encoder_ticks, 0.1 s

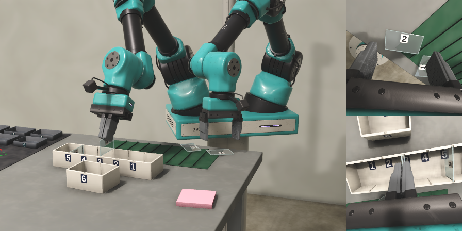R joints 17 36 97 -72 25 -108, 718 -518 87, 43 -27 -86, -52 -85 0, 1. L joints -39 62 78 -23 48 63, 640 -202 50, 10 -5 -99, 13 -99 6, 84. Camera 1993 -559 445, -96 16 -24, 17 99 0
2241,2460,3156,1229,2329,817,1,1602,2758,2938,1784,2595,2762,84

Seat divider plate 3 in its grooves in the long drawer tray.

2245,2465,3159,1214,2324,831,0,1602,2759,2938,1785,2595,2761,84
